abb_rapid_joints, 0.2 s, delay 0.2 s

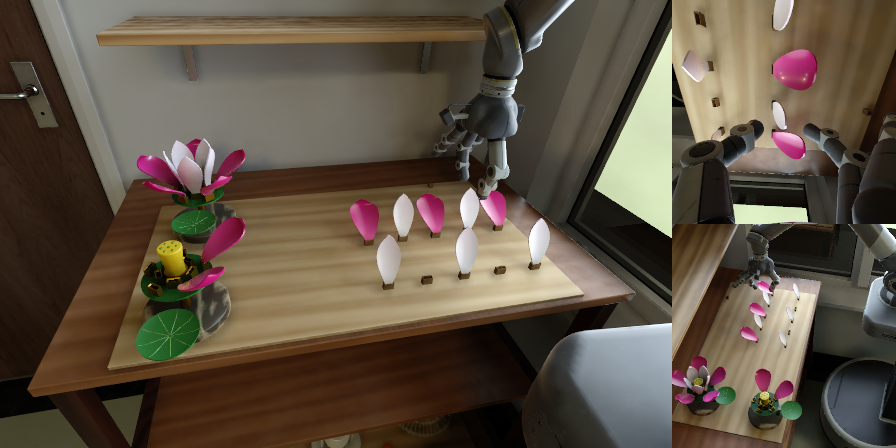R joints 9 39 9 94 -22 56 -16, 641 -22 129, -2 0 -100, 100 8 -2, 54, tips 0 -40 176, 30 125 157, 0 37 178, -30 122 159. Torso joints 765. Camera -1 347 488, 81 -10 -57, -11 -99 2
MoveAbsJ [8.6,39.3,8.7,94.4,-22.3,56.2,-16.4], vmax, fine, tool0;
g_MoveTo 53.7;
Set_thumb [0.0,-39.9,175.8];
Set_index [30.3,124.6,157.0];
Set_middle [0.0,37.1,177.8];
Set_ring [-30.3,122.2,159.3];
Set_torso [764.9];

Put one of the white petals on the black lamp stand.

MoveAbsJ [8.3,41.9,8.3,94.7,-21.8,52.7,-14.9], vmax, fine, tool0;
g_MoveTo 24.1;
Set_thumb [0.0,-26.3,175.3];
Set_index [30.3,123.6,157.5];
Set_middle [0.0,23.2,177.7];
Set_ring [-30.3,124.8,156.8];
